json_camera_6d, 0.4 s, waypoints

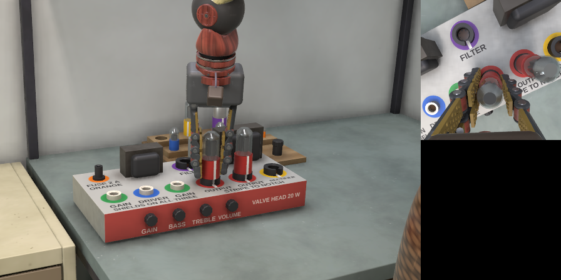R 1 39 1188, -4 87 48, 100 2 6, 31. Base. Camera 505, 3 -95 -32
{"arm": {"position": [0.001, 0.039, 1.188], "rotation": [-0.042, -0.486, 0.873, 0.998, 0.016, 0.057], "gripper": 0.031}, "base": [0.000, 0.000, 0.000]}

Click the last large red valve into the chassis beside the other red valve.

{"arm": {"position": [0.001, 0.041, 1.188], "rotation": [-0.043, -0.481, 0.875, 0.998, 0.011, 0.055], "gripper": 0.043}, "base": [0.000, 0.000, 0.000]}
